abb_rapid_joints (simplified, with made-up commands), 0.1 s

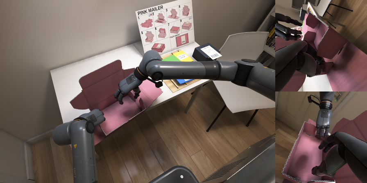R joints 52 33 -58 98 72 -57 -18, 541 74 891, 3 5 -100, 14 99 5, 57, tips 17 10 124, 27 83 125, 6 83 125, -13 40 67. L joints 0 33 -6 112 59 -64 -81, 549 251 825, 54 6 -84, -10 99 0, 0, tips 16 -39 124, 24 -52 125, 6 -53 123, -13 -54 120. Torso joints 659. Base. Camera 167 225 1501, 52 -28 -81, -48 -88 0
T_ROB_R: MoveAbsJ [52.5,32.9,-57.8,97.9,72.4,-56.7,-18.4], v10, fine, tool0;
T_ROB_R: g_MoveTo 56.6;
T_ROB_R: Set_thumb [16.9,10.2,124.1];
T_ROB_R: Set_index [26.9,83.3,124.9];
T_ROB_R: Set_middle [5.6,83.3,124.5];
T_ROB_R: Set_ring [-13.1,40.5,66.8];
T_ROB_L: MoveAbsJ [0.3,32.7,-6.0,111.5,59.2,-64.1,-81.0], v10, fine, tool0;
T_ROB_L: g_MoveTo 0.0;
T_ROB_L: Set_thumb [15.8,-39.5,123.8];
T_ROB_L: Set_index [23.9,-52.5,125.2];
T_ROB_L: Set_middle [5.6,-53.1,123.2];
T_ROB_L: Set_ring [-13.2,-53.6,120.3];
Set_torso [659.0];
Set_base [0.0,0.0,0.0];

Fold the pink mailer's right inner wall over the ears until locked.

T_ROB_R: MoveAbsJ [52.2,39.0,-53.7,103.2,78.2,-59.4,-22.6], v300, fine, tool0;
T_ROB_R: g_MoveTo 56.3;
T_ROB_R: Set_thumb [16.9,10.0,124.0];
T_ROB_R: Set_index [26.8,83.5,124.9];
T_ROB_R: Set_ring [-13.2,40.6,67.1];
T_ROB_L: MoveAbsJ [0.7,32.5,-6.4,110.1,59.5,-64.2,-81.2], v60, fine, tool0;
T_ROB_L: Set_thumb [24.0,-72.4,107.7];
T_ROB_L: Set_index [22.0,-31.7,115.2];
T_ROB_L: Set_middle [5.6,-45.8,119.9];
T_ROB_L: Set_ring [-13.1,-50.2,119.1];
